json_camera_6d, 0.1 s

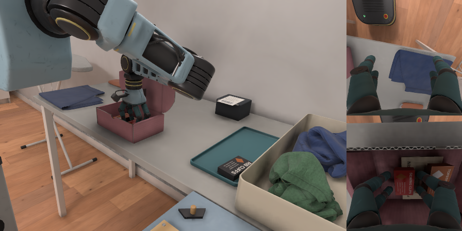R -145 26 903, -5 93 37, -74 -29 60, 53, tips 19 -35 131, 19 34 131, -19 34 131, -19 -34 131. L -498 -177 1007, -5 92 39, -86 -24 46, 112, tips 19 66 131, 19 -67 131, -19 -67 131, -19 66 131. Base. Camera 404, 5 -93 -38
{"right": {"position": [-0.145, 0.026, 0.903], "rotation": [-0.666, 0.248, -0.704, -0.744, -0.285, 0.604], "gripper": 0.053, "thumb": [0.019, -0.035, 0.131], "index": [0.019, 0.034, 0.131], "middle": [-0.019, 0.034, 0.131], "ring": [-0.019, -0.034, 0.131]}, "left": {"position": [-0.498, -0.177, 1.007], "rotation": [-0.516, 0.312, -0.798, -0.855, -0.238, 0.460], "gripper": 0.112, "thumb": [0.019, 0.066, 0.131], "index": [0.019, -0.067, 0.131], "middle": [-0.019, -0.067, 0.131], "ring": [-0.019, 0.066, 0.131]}, "base": [0.000, 0.000, 0.000]}

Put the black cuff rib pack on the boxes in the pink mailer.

{"right": {"position": [-0.145, 0.017, 0.899], "rotation": [-0.666, 0.248, -0.704, -0.744, -0.285, 0.604], "gripper": 0.054, "thumb": [0.019, -0.035, 0.131], "index": [0.019, 0.035, 0.131], "middle": [-0.019, 0.035, 0.131], "ring": [-0.019, -0.035, 0.131]}, "left": {"position": [-0.498, -0.177, 1.007], "rotation": [-0.516, 0.311, -0.798, -0.855, -0.239, 0.460], "gripper": 0.112, "thumb": [0.019, 0.066, 0.131], "index": [0.019, -0.066, 0.131], "middle": [-0.019, -0.067, 0.131], "ring": [-0.019, 0.067, 0.131]}, "base": [0.000, 0.000, 0.000]}
